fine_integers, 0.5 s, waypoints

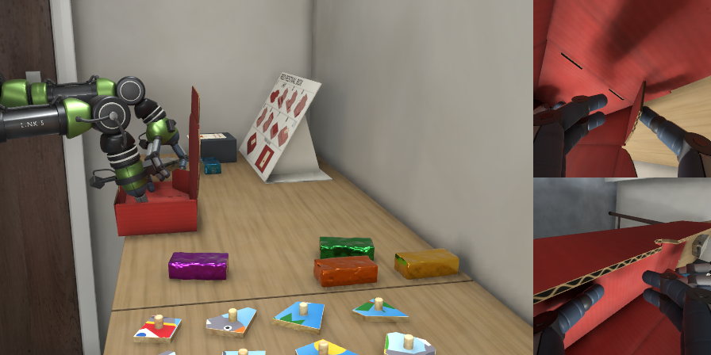R 484 -14 36, 23 66 -71, -17 75 64, 44, tips 0 -30 144, 12 32 147, -12 32 147. L 539 155 50, 17 -54 -83, 78 58 -22, 35, tips 0 26 144, 12 -25 145, -12 -26 146. Base. Camera 526 -1176 394, 18 95 -26, 98 -19 0
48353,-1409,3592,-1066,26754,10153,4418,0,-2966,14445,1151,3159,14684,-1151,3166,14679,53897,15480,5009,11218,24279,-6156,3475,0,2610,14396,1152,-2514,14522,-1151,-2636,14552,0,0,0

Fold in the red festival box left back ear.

47724,-992,2371,-966,26894,10467,6687,0,-5188,14761,1151,3148,14674,-1152,3159,14672,52034,9102,6397,8610,24251,-8101,3485,0,2983,14641,1151,-2338,14659,-1151,-2415,14666,-2,3,0
